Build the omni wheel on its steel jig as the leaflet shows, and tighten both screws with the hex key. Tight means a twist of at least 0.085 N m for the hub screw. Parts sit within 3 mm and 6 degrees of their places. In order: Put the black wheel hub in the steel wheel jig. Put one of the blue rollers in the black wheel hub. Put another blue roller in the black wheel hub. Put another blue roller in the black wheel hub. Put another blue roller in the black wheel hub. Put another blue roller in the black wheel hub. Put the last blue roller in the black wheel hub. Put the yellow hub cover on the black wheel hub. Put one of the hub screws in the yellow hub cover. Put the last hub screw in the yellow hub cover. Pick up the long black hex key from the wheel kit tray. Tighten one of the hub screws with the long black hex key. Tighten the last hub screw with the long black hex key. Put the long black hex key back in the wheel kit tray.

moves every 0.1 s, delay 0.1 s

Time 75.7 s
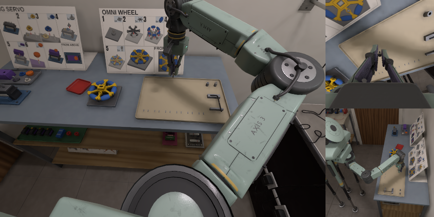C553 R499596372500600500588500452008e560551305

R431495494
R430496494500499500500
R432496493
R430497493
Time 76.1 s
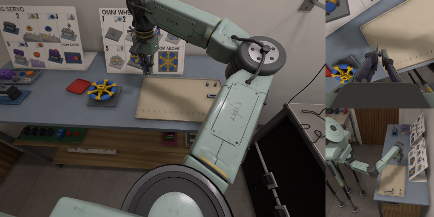C553 R473594370501600500588499453008e543548316

R432498494
R431499494
R433500494501499501500
R439505494
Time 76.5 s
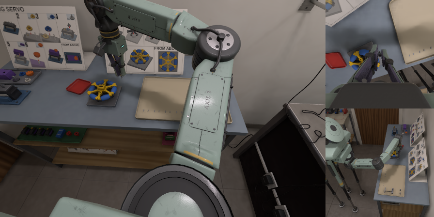C553 R441594367501600500589499453008e522547324

R448509495
R468512498
R486513499
R497509500
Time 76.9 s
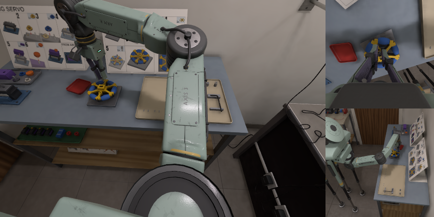C553 R429599365500600500589500454008e510549327

hold
hold
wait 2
R500501501499500500500
R500503501498500501500
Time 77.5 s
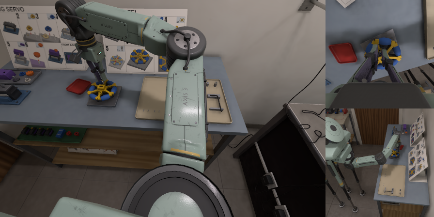C553 R429599366500600500589500454008e510550327

R500505501
R500505500500500500500
R500505500
R500505500
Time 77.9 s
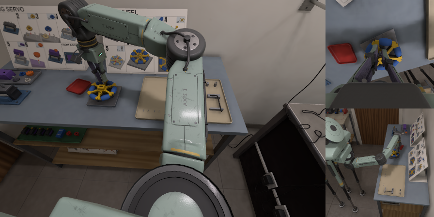C553 R429601366499600499589500454008e510551328

R500505500
R500506500
R500506500
R500504500
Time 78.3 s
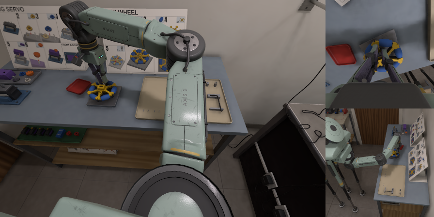C553 R429604366500600499589500454008e511552328

hold
R500501500
hold
hold
R500501500500500500515
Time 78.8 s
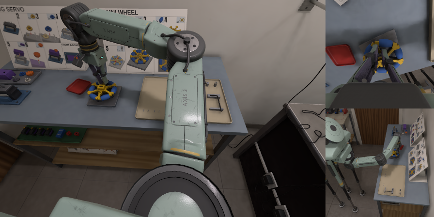C553 R429604366500600499589500454008e511552328

R500501500500500500506
hold
hold
R500500500
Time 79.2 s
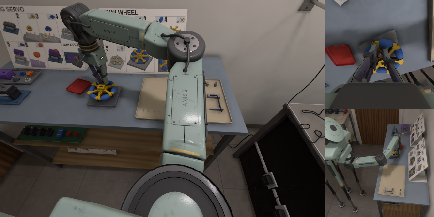C553 R429604366500600499589500454015e511552328

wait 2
R504492500500502500500
R512485501500505500503
R531483502500515500500
R551487503500524500500
R564491504500531500500
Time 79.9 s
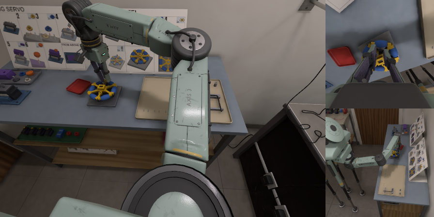C553 R438599366499600499581500441018e521548325

R570494504499534499500
R573497504499535499500
R572498504500535499500
R572499504500535499500
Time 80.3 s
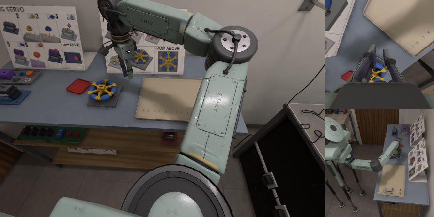C553 R471597368499600500538500407018e543545315

R571500504499534499500
R574501505499535499500
R573502505500535499500e535502470
R572503504500535499500e532509473
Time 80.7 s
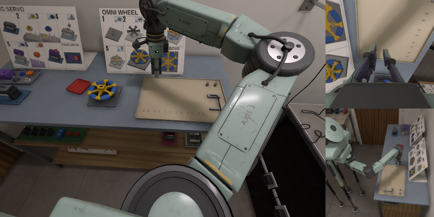C553 R501597370500600500489500401018e559544302

R573504504500536500500
R571504504500535500500
R573505504500535499500
R572506504500534499500
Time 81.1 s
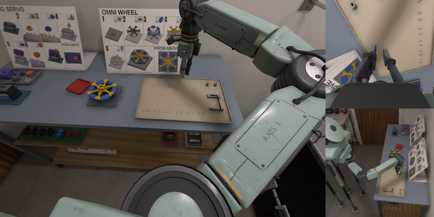C553 R527598372499600500447499416018e570546291

R571508505500534499500
R567511504500532499500
R557514503500528499500
R539517502500519499500
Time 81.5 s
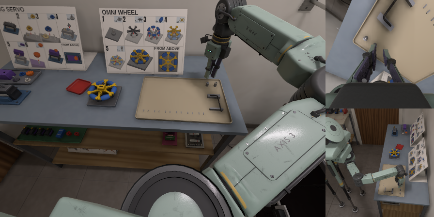C553 R556602374499600500414499449018e575549286

R519517501501509499500
R505511501
hold
hold
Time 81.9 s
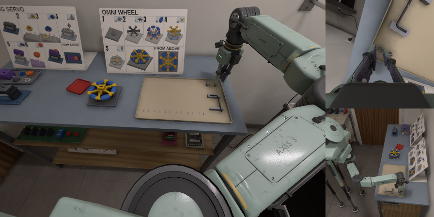C553 R564608374500600500408500461018e576551285

R499500500500500500500
hold
R500503501500499500500
R499507501500497500500
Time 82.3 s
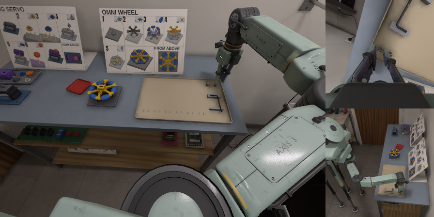C553 R563608374500600500408500460018e576551285

R499511501500497500500
R499514500
R500512500
hold
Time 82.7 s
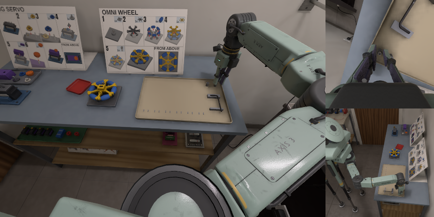C553 R563613374500600500409500458018e577553285

hold
R500499500500500500482
hold
R500500500
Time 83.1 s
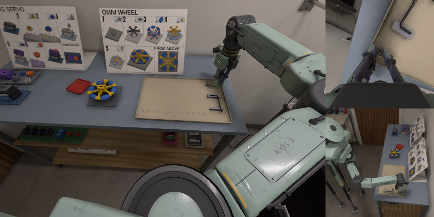C553 R563613374500600500409500458014e577553285

hold
hold
hold
hold
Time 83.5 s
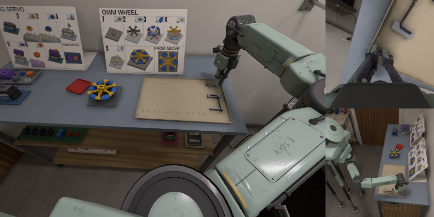C553 R563613374500600500409500458009e577553285

hold
hold
hold
R500495500
R500490500
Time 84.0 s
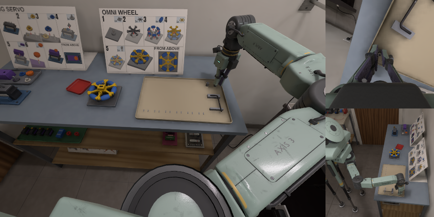C553 R563613374500600500409500458008e577553285

R498482500
R492478499500501500500
R476479496500505500500
R459483492500508500500
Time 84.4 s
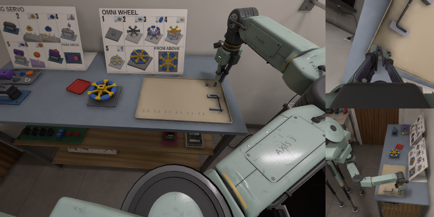C553 R561606374500600500409500460008e575549285

R444487490499510500500
R436489489499512500500e492492508
R432490488499513500500e491498513
R432491488500513501500e489496514
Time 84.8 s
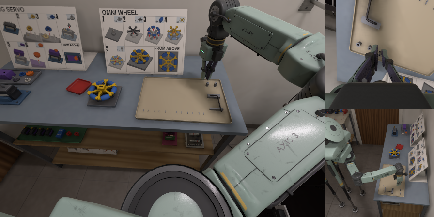C553 R537600370501600500403501474008e572545288

R433492488500513501500e487501519
R432492488500513501500e484502523
R433494488499513501500e479496524
R431494488500513500500e475497528
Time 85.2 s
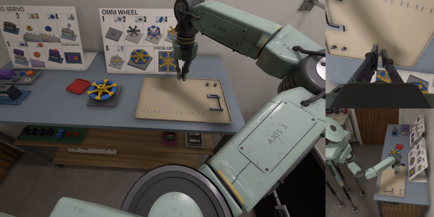C553 R509597364500600500400500493008e565543296

R432495488500513500500e473502530
R431496488500513501500e469499529
R432497488500514501500e464497529
R431497488500514501500e460503531
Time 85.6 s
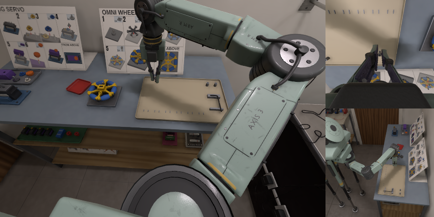C553 R481595359500600500401500511008e551542308

R431498488500513501500e457503530
R433499489500513500500
R433499488500513500500e450497522
R433501488501513501500e449508523
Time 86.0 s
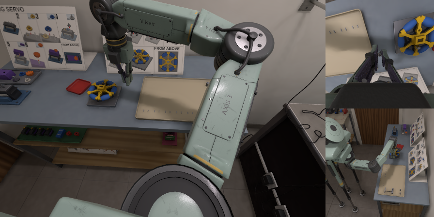C553 R449594353501600499405501533008e531542320

R438505489501512501500e452510519
R449509491500510501500
R469512494500506501500
R486513497
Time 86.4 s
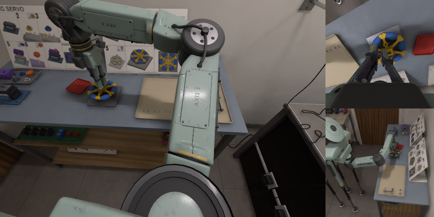C553 R429596349500600499411501545008e514545325

R497509500
hold
hold
hold
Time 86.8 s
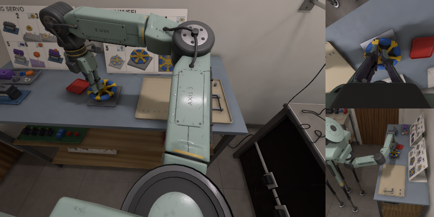C553 R427599349500600500411500546008e514546326

R501500500500501499500
R500501500501501499500
R500503500
R500504500501500499500
R500505500
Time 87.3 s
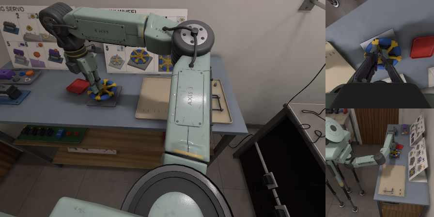C553 R427600349501600501412500547008e513546326

R500505500
R500506500
R500506500
R500505500
